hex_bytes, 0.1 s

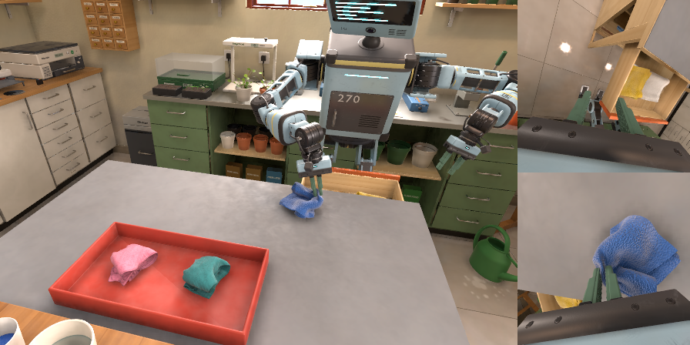R 218 609 921, 22 97 -13, -97 23 3, 9. L 738 592 1073, -37 93 -5, -93 -36 5, 46. Base. Camera 1476, 1 50 86, 100 -2 0

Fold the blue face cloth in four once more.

7F57AD84E78C7EB804F35800800800800800800956800800800
